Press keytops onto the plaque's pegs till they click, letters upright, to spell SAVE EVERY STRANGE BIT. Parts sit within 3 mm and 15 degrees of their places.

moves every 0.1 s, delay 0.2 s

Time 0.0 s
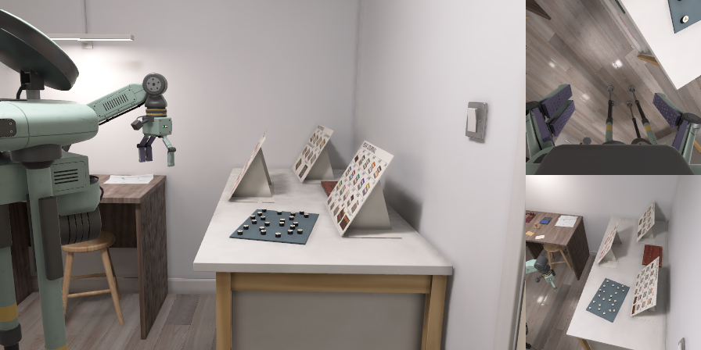C511 R415561601500600500575500433120e336543587

hold
R501499501500500499500
R508496503501499497500
R518489507503498492500
R531480512504497487500
R543470516505496481500
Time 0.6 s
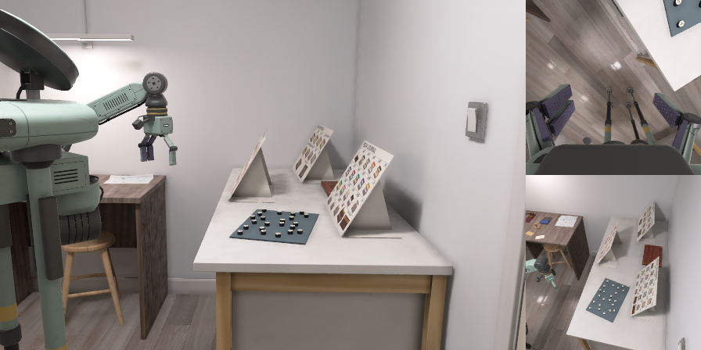C511 R420558603508600503576496435120e337543588

R553459519506495475500
R562444522507494469500
R567428524506494464500
R567413524505494459500
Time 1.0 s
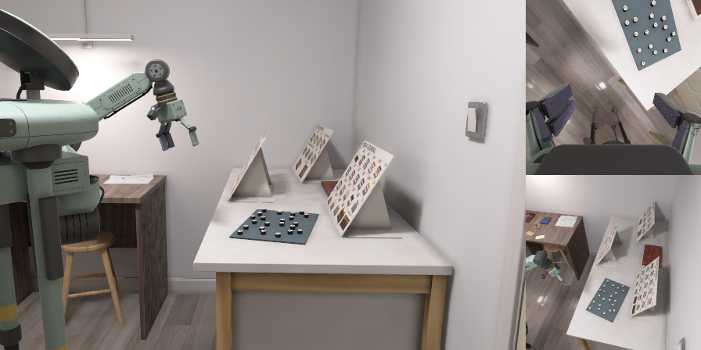C511 R440542610538592510575476439120e346541591

R564398525503493455500
R557383526501493452500e536496509
R545372527499493449500e539497508
R530369529496494447500e539498506
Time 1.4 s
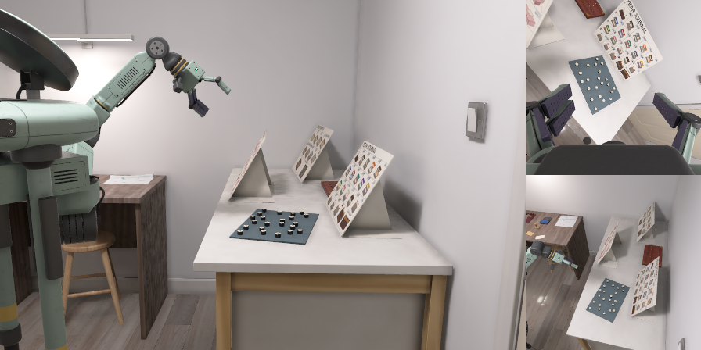C511 R466501619582555518554437444120e360538595

R514370534493494446500e540498504
R499381539490494448500e540498502
R487397545488495450500e539498500
R479415551487495452500e538499498
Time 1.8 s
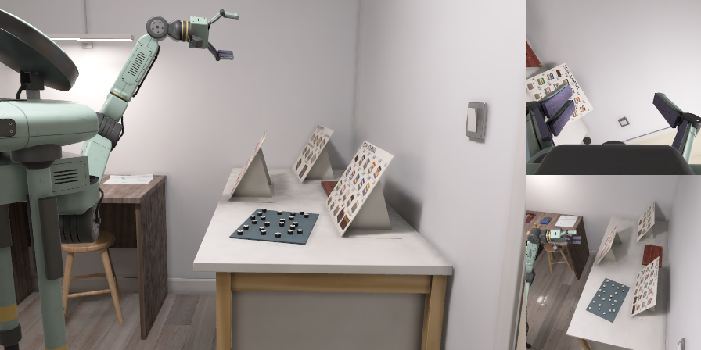C511 R474449633597490523501410455120e378535595

R475434557486495455500e538499495
R477456559485495459500e537499494
R481475558485495463500e535499492
R487492554485495468500e532499491
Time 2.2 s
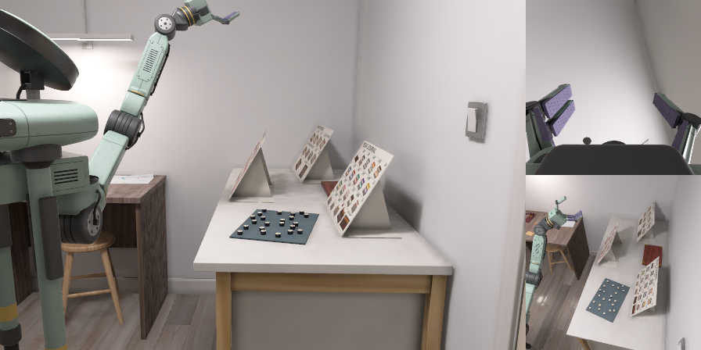C511 R465421655574443535449418473120e394533592

R494505547486495473500e529498490
R500513542487495477500e527496488
R505517533490496482500e524495488
R508519526491497486500
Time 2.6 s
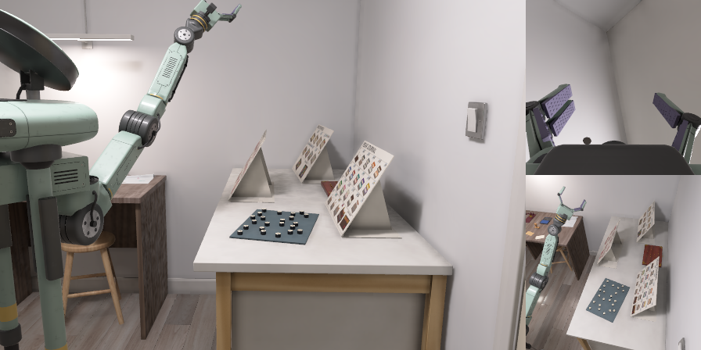C511 R463422676543428554421441484120e406532588

R509519519492497489500
R507515512494498492500
R505510507497498495500
R502505504498499498500
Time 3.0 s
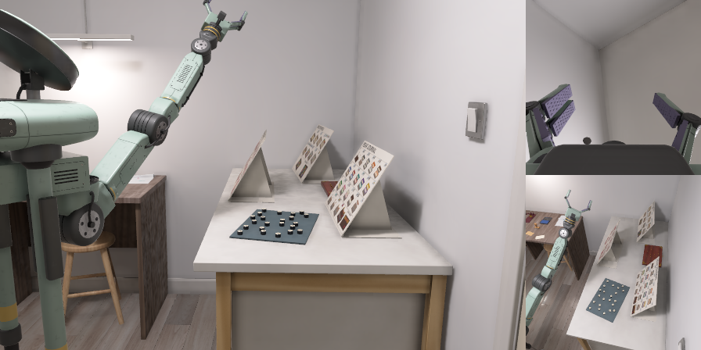C511 R466429683532428561414451487120e413531584

hold
R500499500
hold
hold
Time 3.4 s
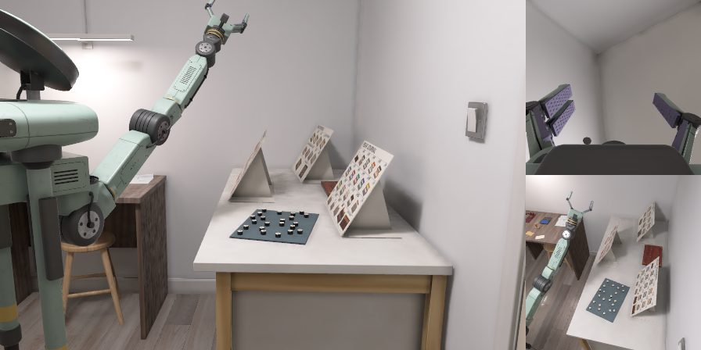C511 R466430684530428563413452487120e413531583

R500499498500501499500
R501494493500502496500
R502486484501506490500
R501476472501510483500
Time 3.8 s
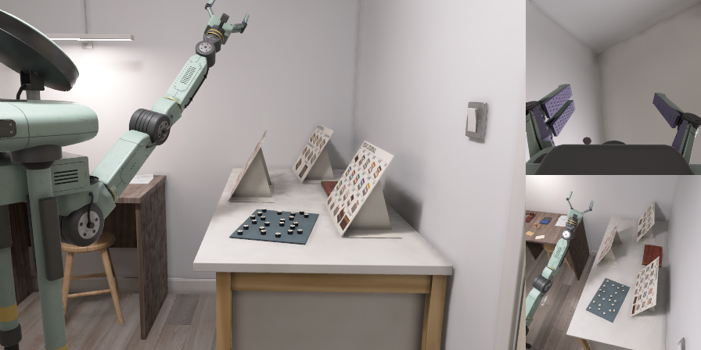C511 R466429683530428562412454488120e414530583

R497471464501514476500
R490468456500518469500
R480469454500521462500e522503488
R467474455498524455500e525502484
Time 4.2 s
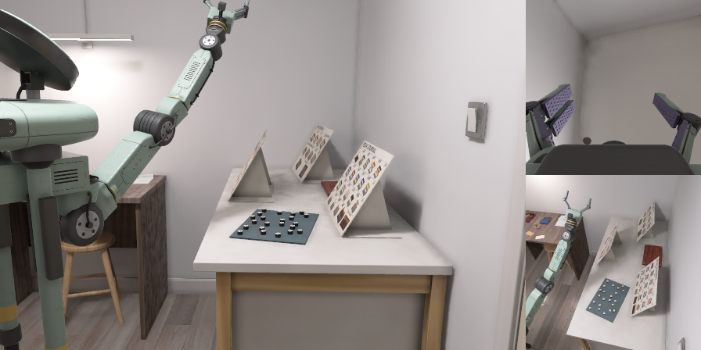C511 R465418668516420558401485507120e419532581

R453484461497527449500e527504482
R442503475494527444500e527506481
R436527490491528439500e531507480
R439554505488526436500e531508476
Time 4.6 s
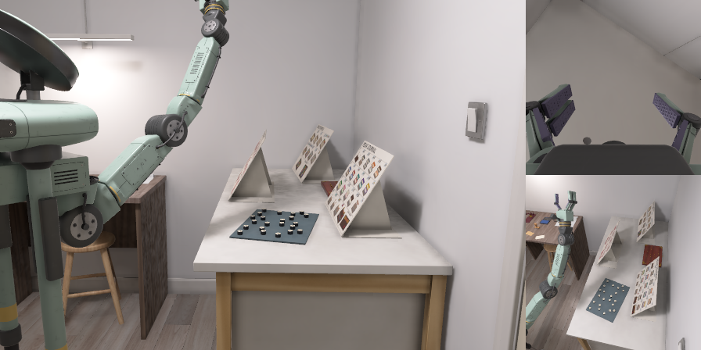C511 R447411653481425563425553540120e430533574

R449583519483523434500e530507473
R464611527478519433500e528507471
R484636527473514433500e527508468
R506653519468508437500e525508467
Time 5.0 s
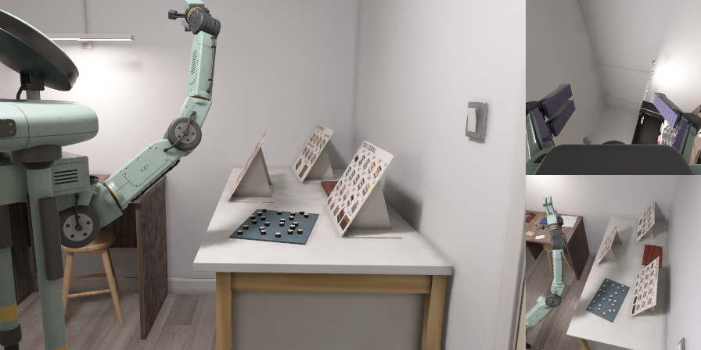C511 R425443660459475588515593533120e443537563

R526660503464502443500e523507466
R540664484460497449500e521508465
R549657464458493457500e518507465
R551643447457491465500e515508467
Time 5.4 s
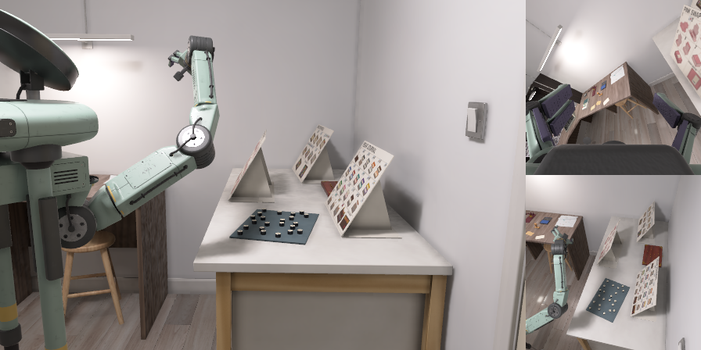C511 R433509662475550583583556492120e454542547

R548626435457489473500e511506469
R541601431461489482500e508504474
R533582431465489488500e506504476
R525564436470490493500e505504480
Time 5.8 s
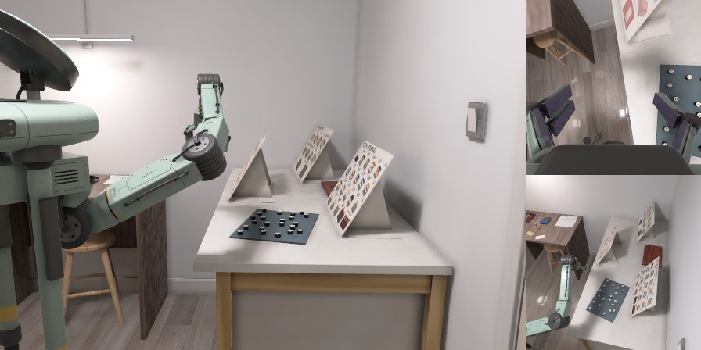C511 R453562637495592538598511486120e460546533

R518547447476492496500e503503485
R511530462483495498500e502501491
R505515479490497499500
R502505492
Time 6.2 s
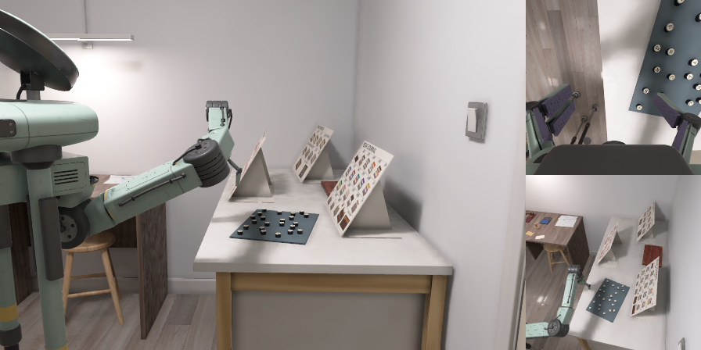C511 R461584614500600504600500496120e462548525

hold
hold
hold
hold
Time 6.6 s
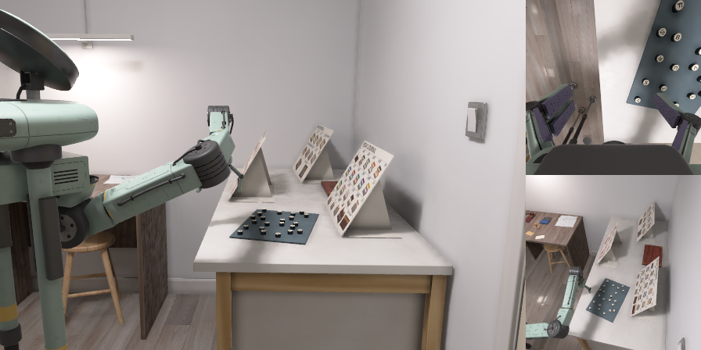C511 R461585612500600500600500497120e462548524

hold
R499499501
hold
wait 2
R500498500
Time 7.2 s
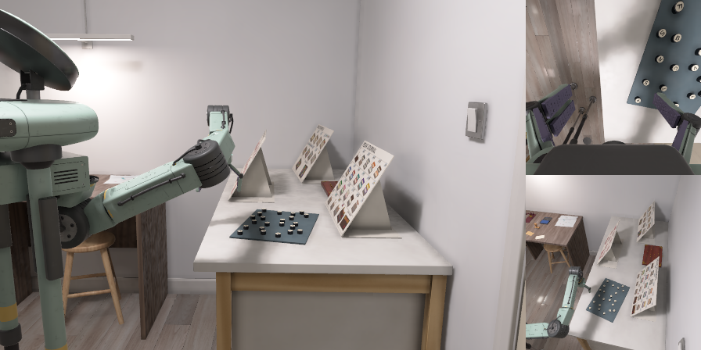C511 R461585612500600501600500497120e462548525

R500493500e499491501
R500485500e499483501
R500477500e499478502
R500475500e499479502
R500479500e500481502
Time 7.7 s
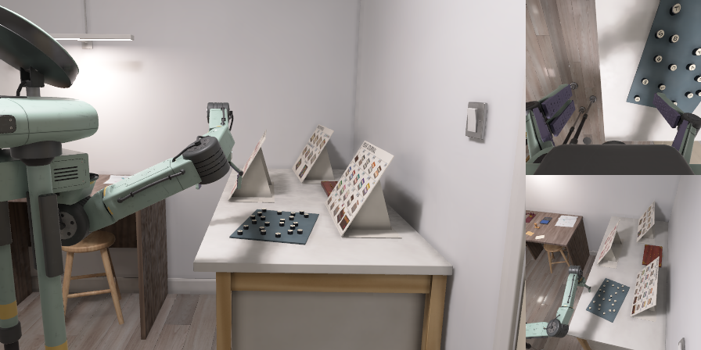C511 R461580612500600500600500497120e461542525

R500482500e500481501
R500482500e500481501
R500481500e500481501
R500481500e500481501
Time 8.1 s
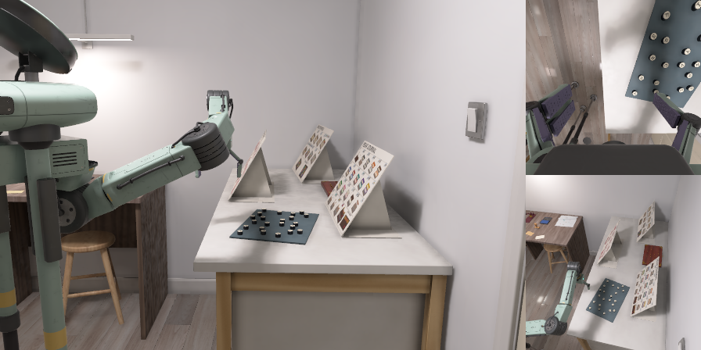C511 R461571612500600500600500497120e461534525

R500482500e500481501
R500484500e501482501
R501487500e502483500
hold
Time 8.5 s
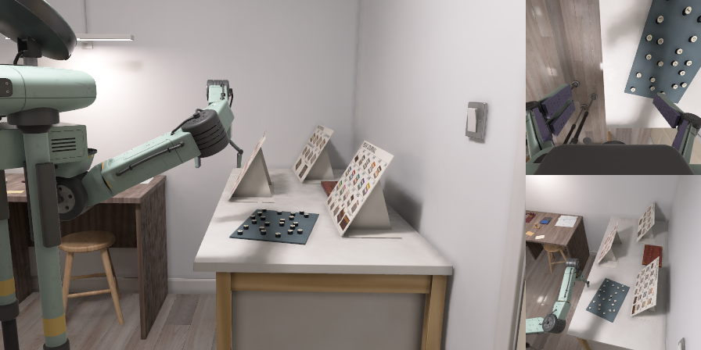C511 R461563612500600500600500497120e461526525

hold
hold
hold
hold
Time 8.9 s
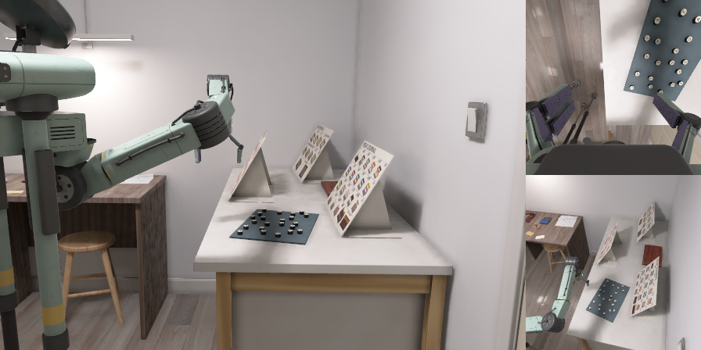C511 R461561612500600500600500497120e462524525

hold
B501502499
B503504497
B506507495
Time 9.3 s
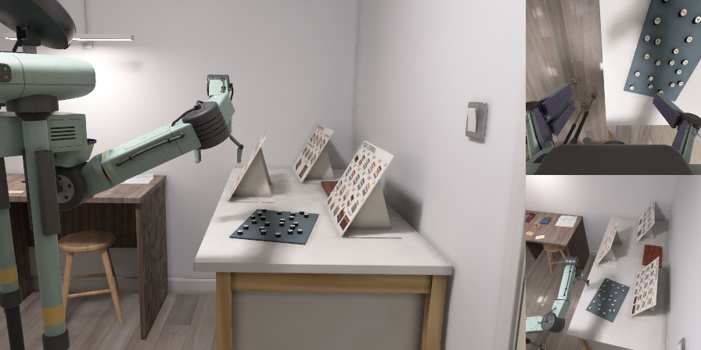C511 R461561612500600500600500497120e462524525

B508510493
B510513490
B512516488
B514519487
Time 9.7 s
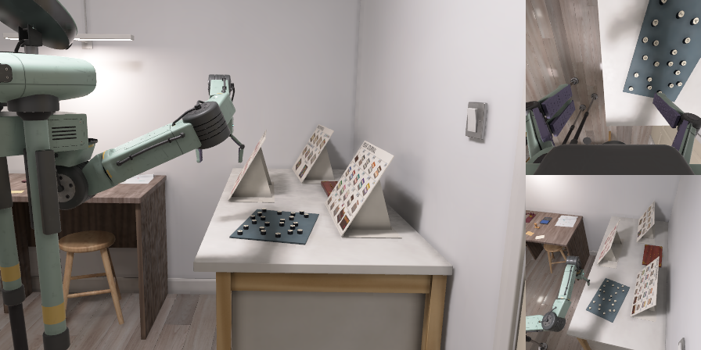C511 R463561614500600501600500496120e462524527

R500501500499500500500 B516521485
B518523483
R500500500 B520526481
B522528480
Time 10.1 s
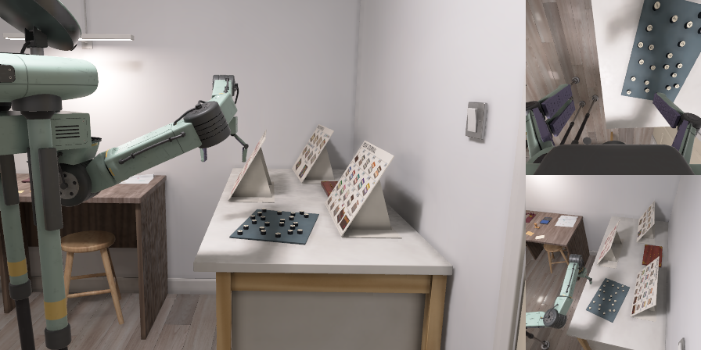C511 R466561619500600500600500492120e462524533

B524530478
B526532477
B527534476
B528536474
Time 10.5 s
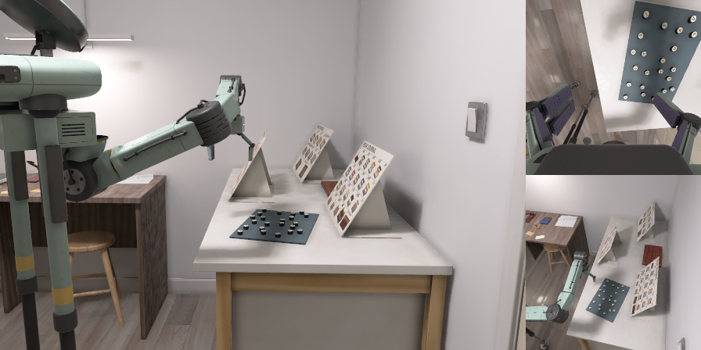C511 R472561626500600500599500486120e463524541

B530538472
B531539471
B532540470
B533542470
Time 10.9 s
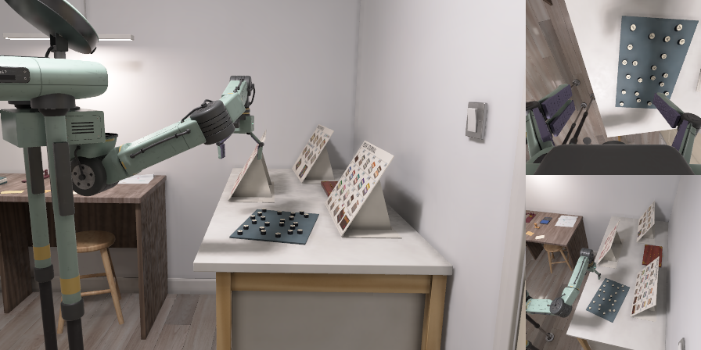C511 R480561635500600500598500478120e464524551

B535544468
B536545468
B536544467
B537545466
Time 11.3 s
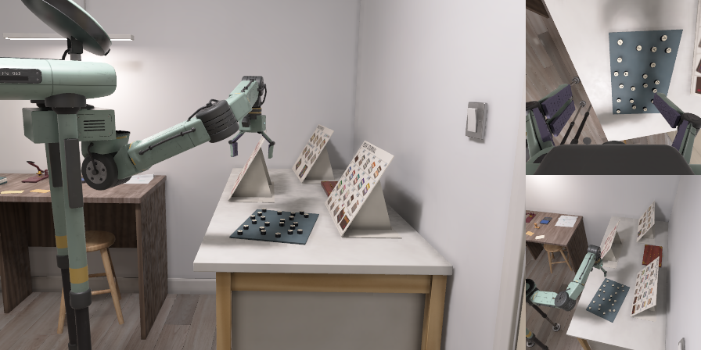C511 R492561646500600500595500468120e467524562

B537546466
B537547466
B538547466
B538547466
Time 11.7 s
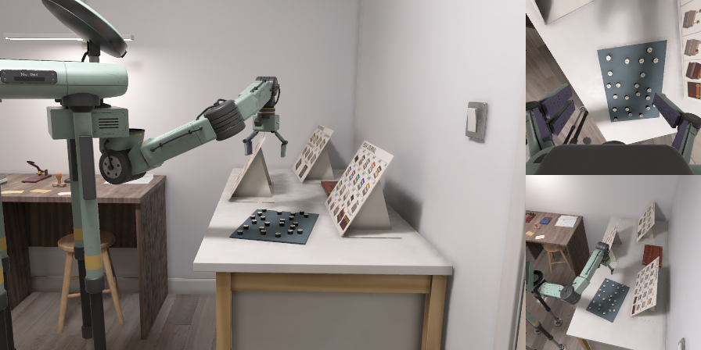C511 R503561653500600500592500460120e471524574

B537546467
B536546466
B536545467
B536544467
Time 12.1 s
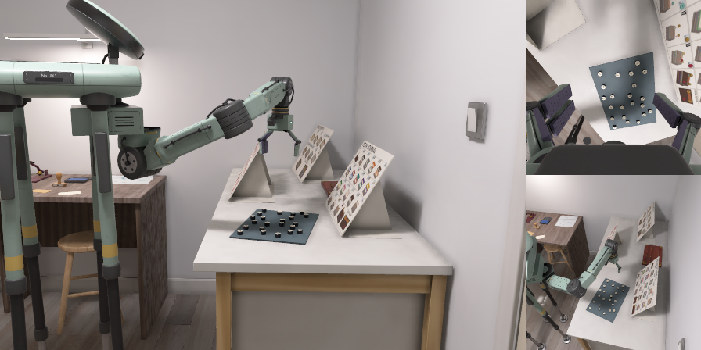C511 R516561661500600500587500451120e477524585

B535543468
B535543468
B534543469
B532540471
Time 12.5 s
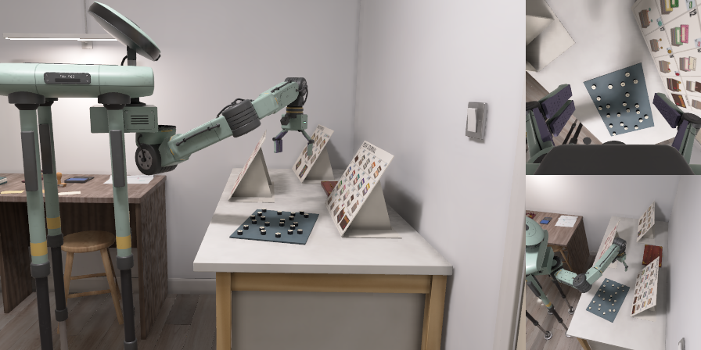C511 R531561667500600500581500442120e483524595

B531539472
B529537473
B528536473
B527534475
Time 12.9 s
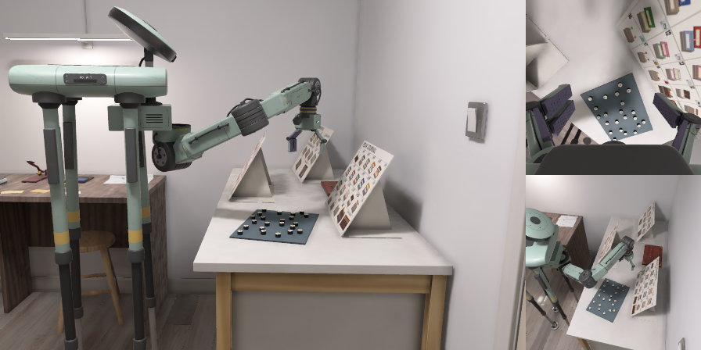C511 R542561672500600500577500436120e489524604

B525531477
B523530479
B521528480
B520525482
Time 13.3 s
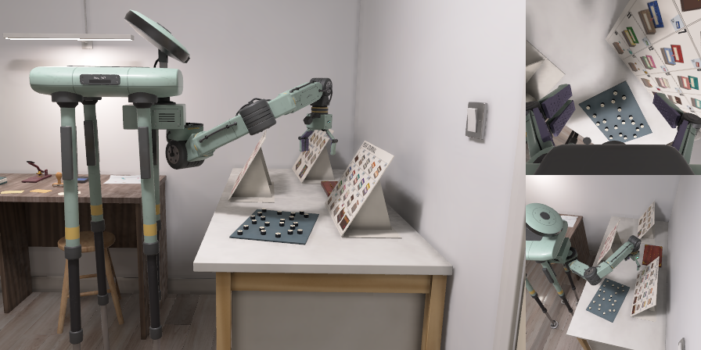C511 R552561674500600500572500431120e495524610

B519523483
B516521485
B514518487
B511515489
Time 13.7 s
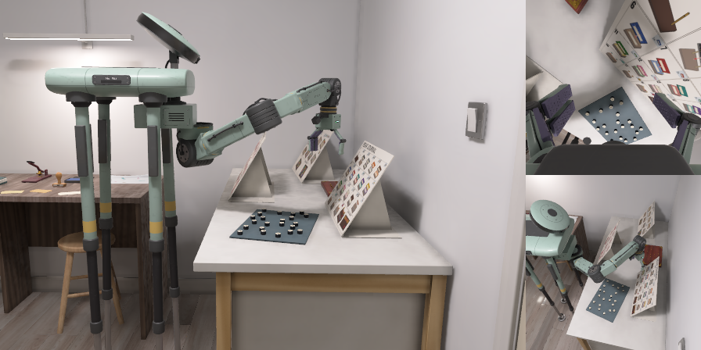C511 R560561676500600500568500427120e499524615

B509512491
B507510493
B506507495
B503504497
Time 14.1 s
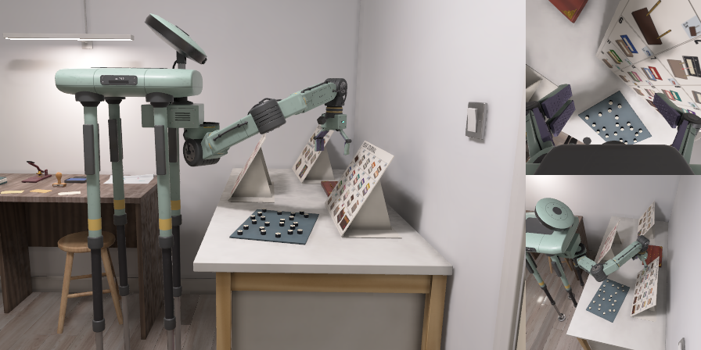C511 R565561677500600500566500425120e501524617

hold
hold
hold
hold
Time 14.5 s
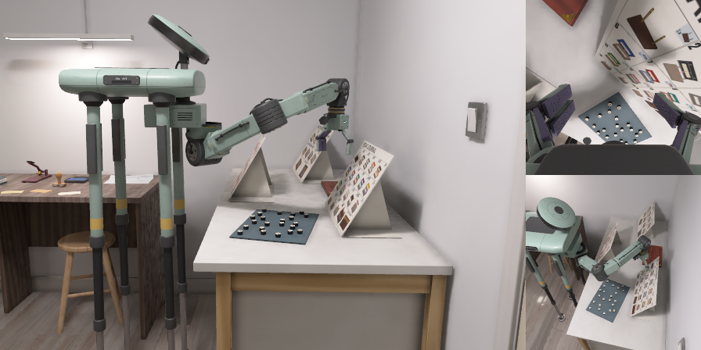C511 R566561677500600500566500425120e502524618

R498504509500498500470
R495508519500495500500
R493515534500491500500
R493520545500487500500e518507517
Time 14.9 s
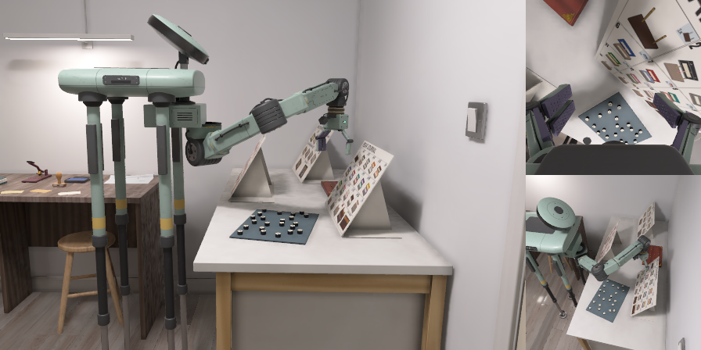C511 R565562679500600500567500426120e503525619

R496525553500484500500e523508525
R500527557501483500500e526511531
R506529557501482500500e528515536
R512529555501482500500e528517540
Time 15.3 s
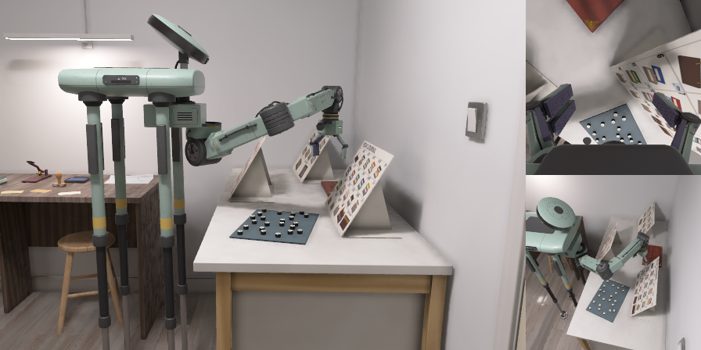C511 R563571698500600499580500440112e513528629

R518528550500483499500e525517542
R524529549501482499500e523518545
R532528545501482499500e520519547
R537528542501482499500e518520551
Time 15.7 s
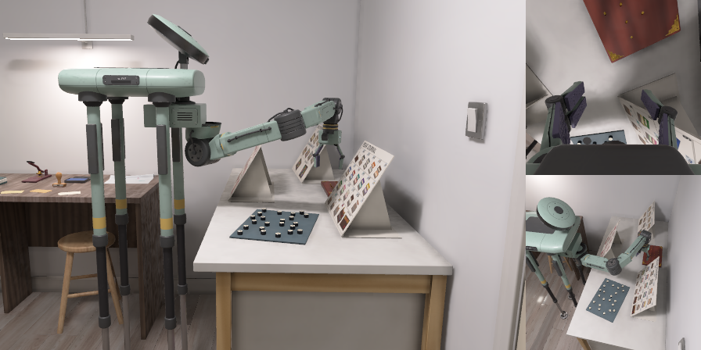C511 R569583721500600499593500463090e524536647

R540526537500484499500e513519552
R541524532500485499500e509518553
R536519524501488499500e505513546
R529514516501491499500
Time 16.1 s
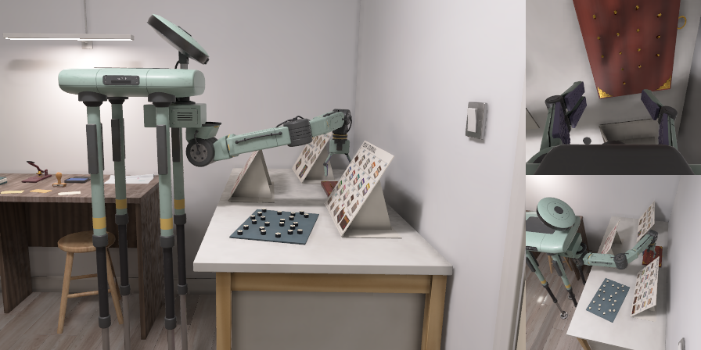C511 R587596739499600499599501490090e531544670

R519507508
R511503504500498498500
hold
hold
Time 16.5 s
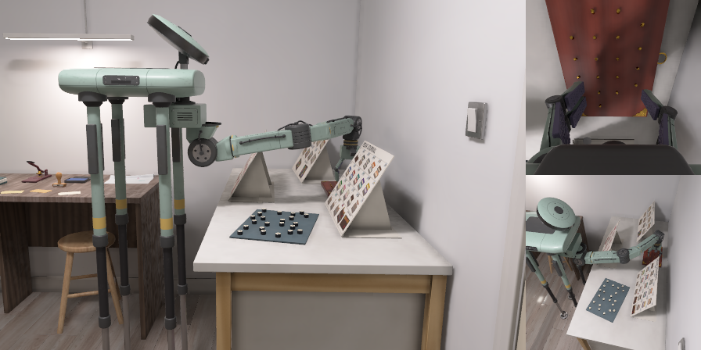C511 R595600744499600500600501498090e531547682

hold
hold
hold
hold
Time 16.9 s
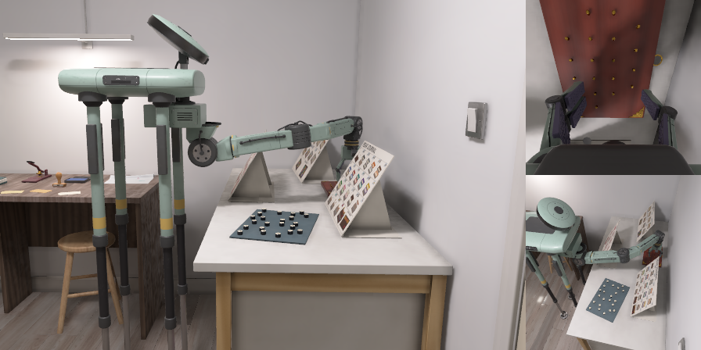C511 R595600744500600500600500499090e531547681

hold
R500501499
hold
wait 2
R500504500
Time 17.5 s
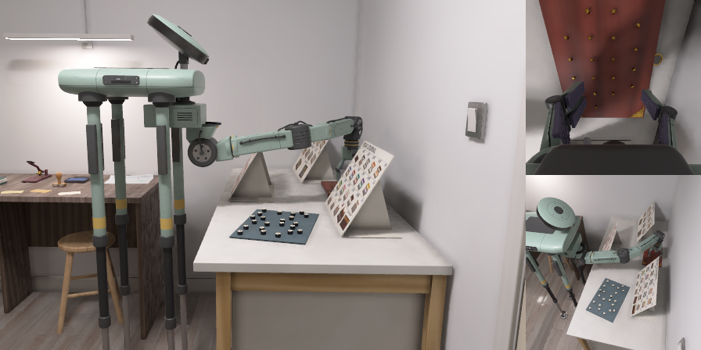C511 R595600744500600500600500499090e531547681

R500511500
R500516500
R501515500
R500512499
R500511499
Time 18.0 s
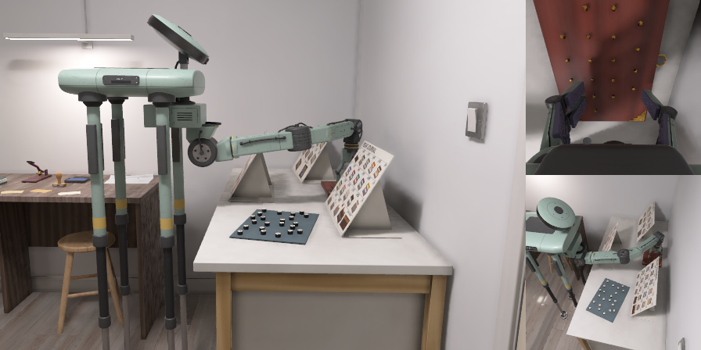C511 R595605744500600500600500499090e531550681

R500509500500500500480
R500506500
R500502500
hold
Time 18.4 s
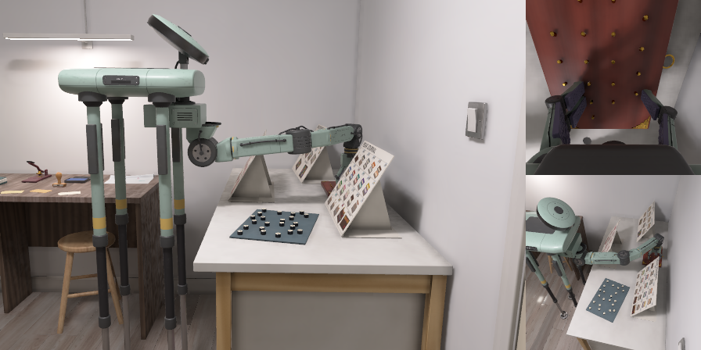C511 R595609744500600500600500499088e532552680

hold
hold
R499503499
R495503498
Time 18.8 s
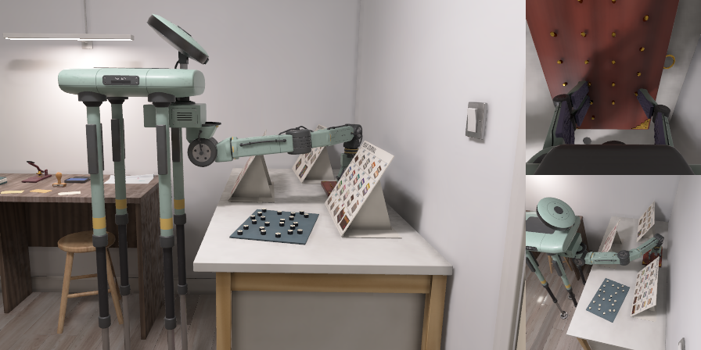C511 R595608744500600500600500499079e532552680

R489503495500500500500
R481503492
R474503489
R468503486
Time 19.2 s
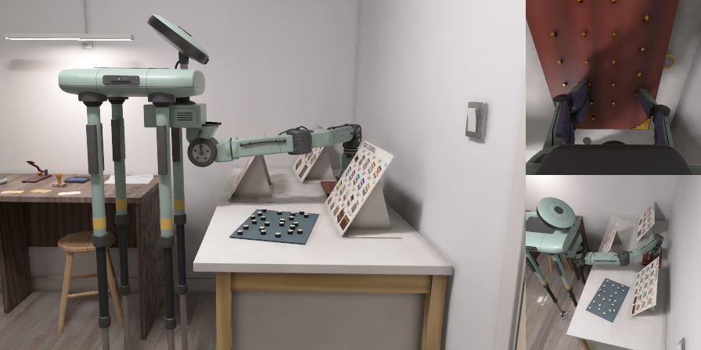C511 R593608743500600500600500498079e532551675

R465503484
R463503483
R461503483
R461503483
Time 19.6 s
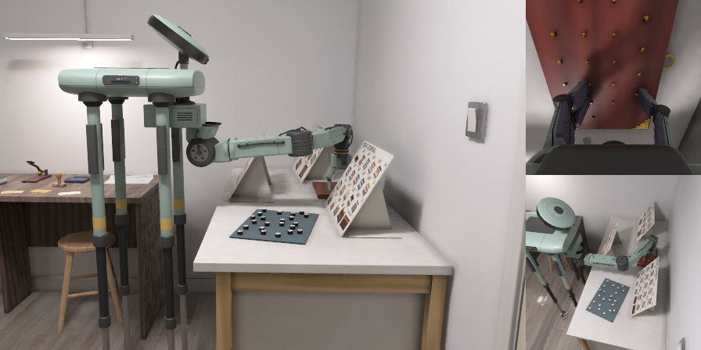C511 R578608736501600500600499498079e530551659

R460503483
R461503483
R461503483
R463503484
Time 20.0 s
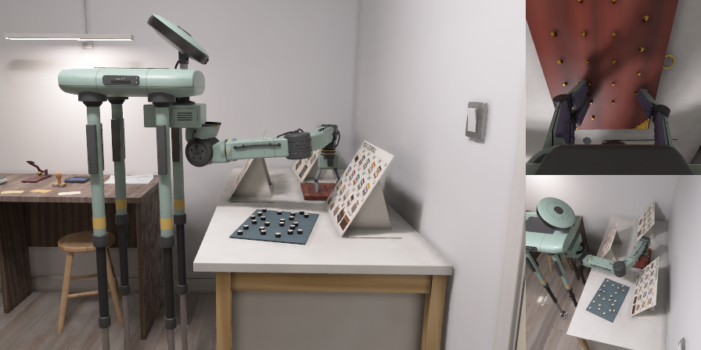C511 R565608731501600500600499498079e527552646

R467503486
R473503488
R478503490
R483503492
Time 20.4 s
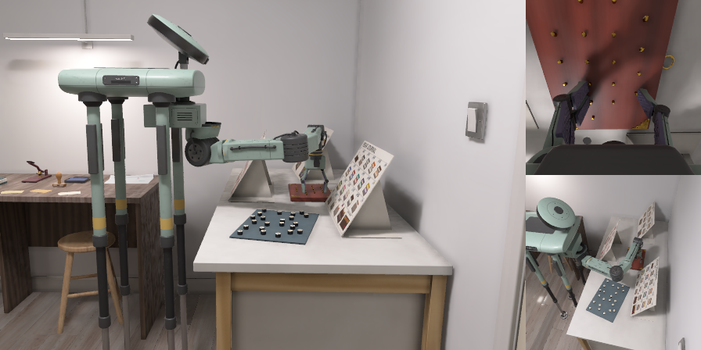C511 R551608725501600500600499498079e524553638

R488503495
R493503497
R495503498
hold
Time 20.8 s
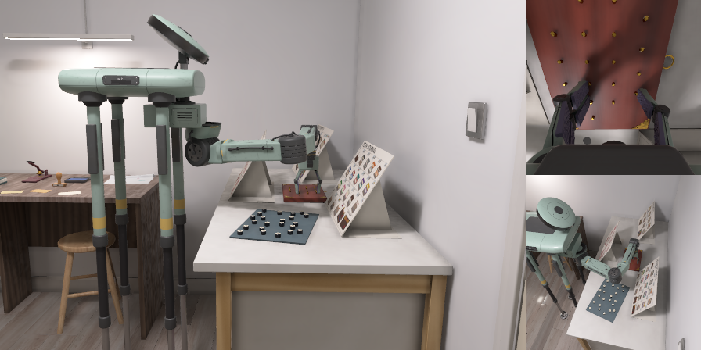C511 R546608723501600500600499498079e523553635

hold
hold
R498501499
R498499499500499501511
hold
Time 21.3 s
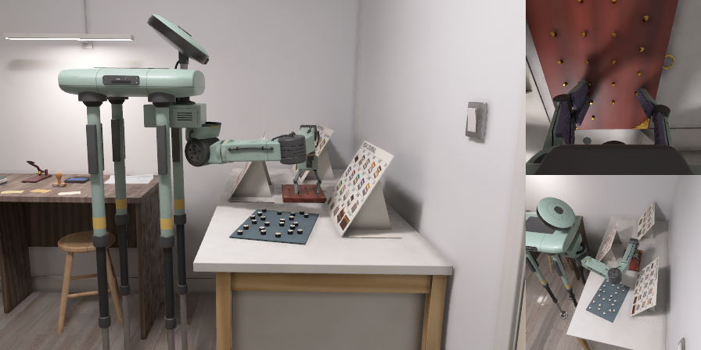C511 R546608723501600500600499498079e523553635

R499499500
hold
R500498500
R500490500
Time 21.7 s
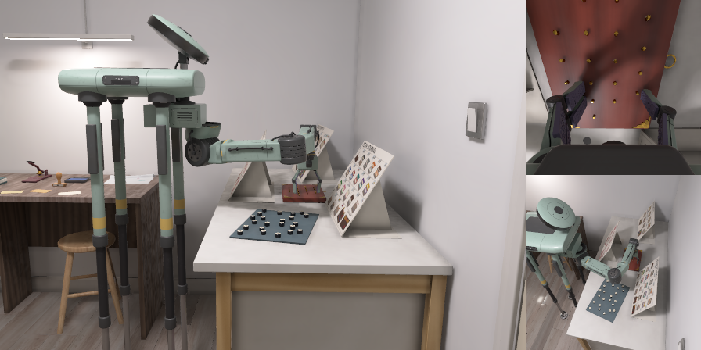C511 R545608722500600500600500499090e523553635

R500481499
R500474498
R498472494500502500500e496483497
R495472482500505500500
